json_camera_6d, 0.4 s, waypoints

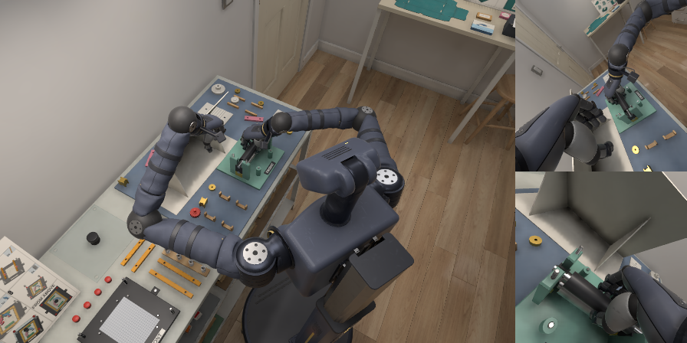R -23 -86 1410, -3 57 82, -90 -37 23, 23, tips 15 27 125, 22 66 126, 4 66 126, -13 66 121, -28 64 109. L -136 -88 1124, -4 57 82, -48 71 -52, 34, tips 15 -23 125, 21 -72 126, 4 -71 125, -12 -72 122, -27 -74 110. Base. Camera 1194, 4 -57 -82
{"right": {"position": [-0.023, -0.086, 1.410], "rotation": [-0.438, 0.734, -0.519, -0.898, -0.374, 0.230], "gripper": 0.023, "thumb": [0.015, 0.027, 0.125], "index": [0.022, 0.066, 0.126], "middle": [0.004, 0.066, 0.126], "ring": [-0.013, 0.066, 0.121], "little": [-0.028, 0.064, 0.109]}, "left": {"position": [-0.136, -0.088, 1.124], "rotation": [0.879, 0.410, -0.244, -0.476, 0.711, -0.517], "gripper": 0.034, "thumb": [0.015, -0.023, 0.125], "index": [0.021, -0.072, 0.126], "middle": [0.004, -0.071, 0.125], "ring": [-0.012, -0.072, 0.122], "little": [-0.027, -0.074, 0.110]}, "base": [0.000, 0.000, 0.000]}

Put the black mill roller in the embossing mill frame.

{"right": {"position": [-0.022, -0.086, 1.409], "rotation": [-0.441, 0.733, -0.519, -0.897, -0.375, 0.232], "gripper": 0.038, "thumb": [0.015, 0.019, 0.125], "index": [0.022, 0.075, 0.126], "middle": [0.004, 0.075, 0.125], "ring": [-0.013, 0.075, 0.121], "little": [-0.028, 0.075, 0.109]}, "left": {"position": [-0.195, -0.059, 1.100], "rotation": [0.879, 0.406, -0.250, -0.475, 0.709, -0.521], "gripper": 0.034, "thumb": [0.015, -0.023, 0.125], "index": [0.021, -0.072, 0.126], "middle": [0.004, -0.071, 0.125], "ring": [-0.012, -0.073, 0.122], "little": [-0.028, -0.074, 0.110]}, "base": [0.000, 0.000, 0.000]}
